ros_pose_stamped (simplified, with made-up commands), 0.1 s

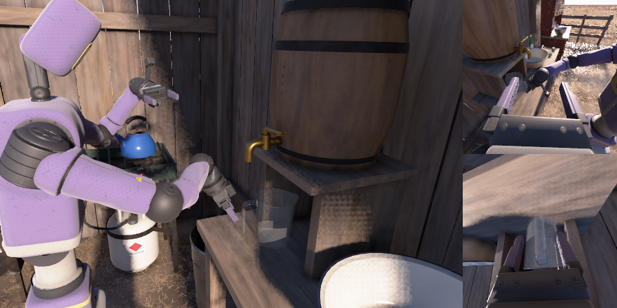R 475 -30 107, 49 -9 -86, 17 98 0, 54. L 332 190 409, 32 -94 -10, -94 -31 -12, 68. Camera 173 -754 566, 36 87 -33, 93 -37 2
right_pose: {position: {x: 0.4748, y: -0.0302, z: 0.1069}, orientation: {x: 0.084, y: 0.962, z: -0.025, w: 0.259}}
right_gripper: {position: 0.0540}
left_pose: {position: {x: 0.3320, y: 0.1899, z: 0.4090}, orientation: {x: 0.578, y: -0.466, z: 0.568, w: 0.356}}
left_gripper: {position: 0.0680}

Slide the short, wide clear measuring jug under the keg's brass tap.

right_pose: {position: {x: 0.4909, y: -0.0339, z: 0.1030}, orientation: {x: 0.080, y: 0.962, z: -0.024, w: 0.258}}
right_gripper: {position: 0.0460}
left_pose: {position: {x: 0.3320, y: 0.1897, z: 0.4090}, orientation: {x: 0.577, y: -0.467, z: 0.568, w: 0.355}}
